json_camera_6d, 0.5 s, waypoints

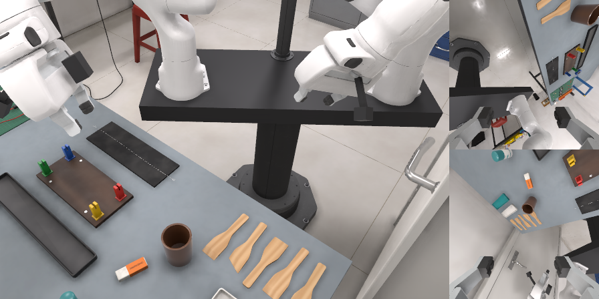R -226 -54 566, 42 79 44, -13 -42 90, 80. L 189 -106 749, -52 55 66, -78 0 -62, 80. Camera 703, 0 -69 -72
{"right": {"position": [-0.226, -0.054, 0.566], "rotation": [-0.896, 0.438, 0.076, -0.130, -0.423, 0.897], "gripper": 0.080}, "left": {"position": [0.189, -0.106, 0.749], "rotation": [0.337, 0.837, -0.431, -0.785, -0.003, -0.620], "gripper": 0.080}}

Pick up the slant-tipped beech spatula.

{"right": {"position": [-0.226, -0.054, 0.566], "rotation": [-0.896, 0.438, 0.076, -0.131, -0.424, 0.896], "gripper": 0.080}, "left": {"position": [0.122, 0.009, 0.738], "rotation": [-0.053, 0.591, -0.805, -0.918, -0.346, -0.194], "gripper": 0.031}}
